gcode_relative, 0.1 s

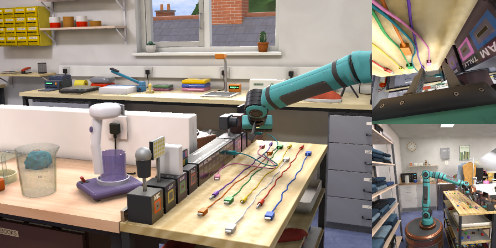R 702 -89 61, 41 -58 -71, 81 58 0, 45. Base. Camera -344 1385 471, 68 -70 -19, -72 -69 -3

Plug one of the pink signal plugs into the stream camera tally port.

G4 P0
